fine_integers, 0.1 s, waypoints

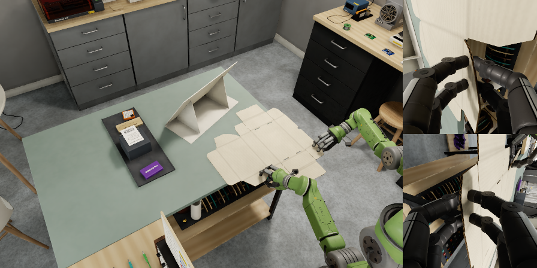R 604 -226 875, 11 85 -52, 7 52 85, 0, tips 19 -10 145, 18 4 145, -18 5 145, -18 -9 146. L 613 101 870, 79 6 -60, -60 -3 -80, 0, tips 18 6 145, 18 -8 146, -18 -8 146, -18 6 145. Base. Camera 69 789 2075, 57 -35 -75, -51 -86 1
60388,-22629,87541,1801,26812,15015,0,1864,-1033,14510,1842,381,14541,-1842,499,14529,-1842,-867,14588,61322,10079,87019,-17049,16067,-7814,0,1838,637,14481,1842,-774,14584,-1842,-791,14593,-1842,605,14512,0,0,0

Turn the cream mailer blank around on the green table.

60363,-22650,87464,1886,26775,14955,0,1863,1168,13307,1842,-3000,12068,-1842,-2892,12083,-1842,2762,12147,61192,10054,87043,-16850,16182,-7403,0,1840,-1534,13202,1842,2864,12077,-1842,2895,11909,-1842,-2789,12123,-12,4,0
